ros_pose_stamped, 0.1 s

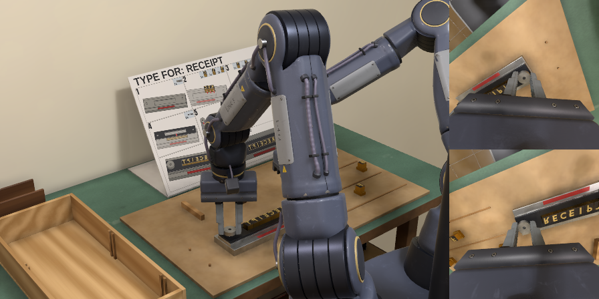R 410 -80 56, 0 0 -100, 23 97 0, 24. L 410 112 56, -1 0 -100, 60 80 -1, 24. Base. Camera -537 820 803, 73 -53 -43, -60 -80 -2
right_pose: {position: {x: 0.4098, y: -0.0797, z: 0.0562}, orientation: {x: 0.116, y: 0.993, z: -0.001, w: 0.001}}
right_gripper: {position: 0.0243}
left_pose: {position: {x: 0.4104, y: 0.1125, z: 0.0562}, orientation: {x: -0.318, y: -0.948, z: 0.002, w: 0.002}}
left_gripper: {position: 0.0243}
base: {forward: 0.0000, left: 0.0000, turn_left: 0.000}

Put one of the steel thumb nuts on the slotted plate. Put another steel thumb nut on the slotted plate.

right_pose: {position: {x: 0.4098, y: -0.0796, z: 0.0546}, orientation: {x: 0.320, y: 0.947, z: -0.001, w: 0.000}}
right_gripper: {position: 0.0156}
left_pose: {position: {x: 0.4103, y: 0.1122, z: 0.0547}, orientation: {x: -0.508, y: -0.861, z: 0.002, w: 0.003}}
left_gripper: {position: 0.0151}
base: {forward: -0.0001, left: 0.0001, turn_left: 0.000}
